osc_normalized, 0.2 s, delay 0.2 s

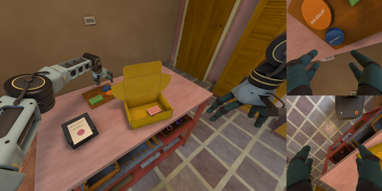R 412 -239 219, 0 0 -100, 0 100 0, 112, tips 19 -66 131, 19 66 131, -19 66 131, -19 -66 131. L 737 391 91, 53 12 -84, -22 97 0, 79, tips 19 47 131, 19 -48 131, -19 -47 131, -19 47 131. Base. Head 10 41. Camera 137 15 511, 74 13 -66, 17 -99 0

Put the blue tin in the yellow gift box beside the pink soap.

[0.000, 0.000, 0.000, 0.000, 0.000, 0.000, -1.00, 0.000, 0.000, 0.000, 0.000, 0.000, 0.000, 0.000, 0.000, 0.000, 0.000, 0.000, 0.000, 0.014, 0.020, -0.136, 0.000, 0.000, 0.000, -0.42, 0.000, 0.000, 0.000, 0.000, 0.000, 0.000, 0.000, 0.000, 0.000, 0.000, 0.000, 0.000, 0.000, 0.000, 0.000, 0.000, 0.000]
